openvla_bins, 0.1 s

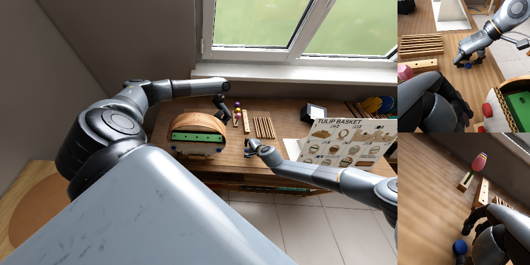R 288 104 787, -6 50 86, 11 -86 50, 20, tips 17 21 107, 26 71 109, 6 44 75, -13 40 67. L 111 -29 730, -35 88 33, -91 -23 -35, 0, tips 24 -44 81, 24 -48 124, 6 -44 75, -13 -40 67. Base. Head 40 58. Camera 735, 0 -54 -84

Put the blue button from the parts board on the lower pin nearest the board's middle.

128 129 130 128 128 128 53 128 128 128 128 128 128 128 128 128 128 128 128 128 128 128 128 128 128 0 128 128 128 128 128 128 128 128 128 128 128 128 128 128 128 128 128
